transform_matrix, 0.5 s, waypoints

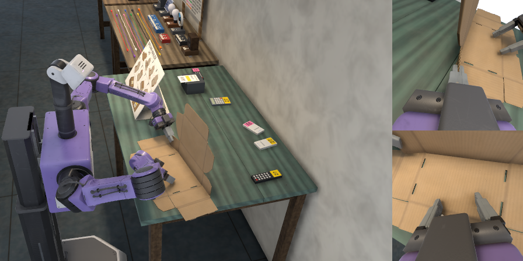R 425 9 21, 53 38 -76, 59 -81 0, 80. L 499 228 47, 33 -75 -57, -91 -41 2, 2. Base. Camera 177 -1279 1229, 23 78 -59, 97 -23 7
right matrix: 0.614 0.587 0.528 0.425 0.445 -0.810 0.382 0.009 0.652 0.001 -0.758 0.021; gripper: 0.080
left matrix: 0.251 -0.910 0.329 0.499 -0.511 -0.413 -0.754 0.228 0.822 0.021 -0.569 0.047; gripper: 0.002
base: 0.000 0.000 0.000

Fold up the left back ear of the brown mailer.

right matrix: 0.620 0.587 0.520 0.425 0.451 -0.809 0.377 0.010 0.642 0.000 -0.767 0.013
left matrix: -0.378 -0.800 0.466 0.485 -0.695 -0.087 -0.714 0.224 0.612 -0.593 -0.523 0.040; gripper: 0.000
